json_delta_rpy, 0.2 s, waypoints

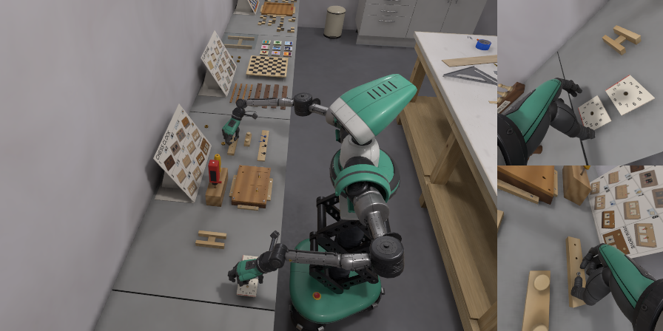R 619 -368 883, 0 -2 -100, 50 87 -2, 9, tips 18 30 106, 18 64 107, 7 43 74, -10 40 66, -22 39 59. L 424 476 944, 0 0 -100, -100 0 0, 84, tips 15 3 125, 24 -96 125, 6 -96 125, -10 -40 66, -21 -39 60. Base. Camera 334 1166 2155, 9 -73 -68, -99 -13 1

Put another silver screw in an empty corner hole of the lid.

{"right": {"position": {"x": -0.7, "y": 0.5, "z": -1.2}, "rotation": {"roll": 0.0, "pitch": 0.0, "yaw": -0.2}, "grip": 0.04, "thumb": {"thumb_x": 0.0, "thumb_y": 4.0, "thumb_z": 0.0}, "index": {"index_x": 0.5, "index_y": -3.0, "index_z": 0.0}, "middle": {"middle_x": 0.0, "middle_y": 0.2, "middle_z": -0.4}, "ring": {"ring_x": -0.1, "ring_y": 0.0, "ring_z": -0.1}, "little": {"little_x": 0.3, "little_y": 0.1, "little_z": -0.4}}, "left": {"position": {"x": -0.1, "y": 0.0, "z": 0.0}, "thumb": {"thumb_x": 0.1, "thumb_y": -0.1, "thumb_z": 0.0}, "index": {"index_x": 0.0, "index_y": -0.2, "index_z": 0.0}, "middle": {"middle_x": 0.0, "middle_y": 0.4, "middle_z": -0.1}, "ring": {"ring_x": -0.1, "ring_y": -0.7, "ring_z": -0.5}, "little": {"little_x": 0.1, "little_y": -0.1, "little_z": 0.0}}, "base": {"forward": 0.1, "left": -0.1, "turn_left": 0.0}}
